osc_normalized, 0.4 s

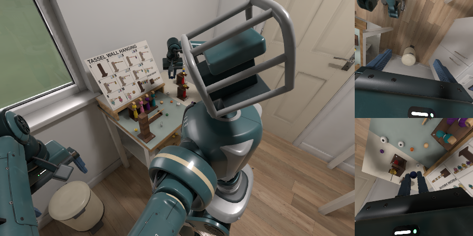R 440 -362 216, 16 -20 -97, 78 63 0, 18. L 288 391 318, 0 0 -100, 0 100 0, 110. Base. Camera -30 388 724, 35 -62 -70, -86 -51 3

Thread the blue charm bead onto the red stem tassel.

[-0.205, -0.518, -0.022, 0.000, 0.004, 0.082, 0.76, 0.000, 0.000, 0.000, 0.000, 0.000, 0.000, -1.00, 0.000, 0.000, 0.000]
